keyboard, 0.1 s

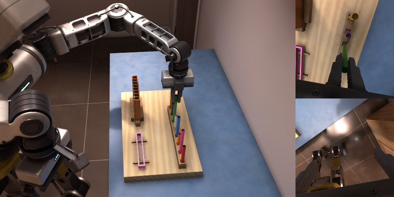R -187 554 355, 0 100 0, -26 0 -97, 110. L 109 770 871, 0 100 0, 100 0 9, 11. Base. Camera 1754, 0 66 75, 100 0 0

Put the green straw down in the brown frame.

L> x4
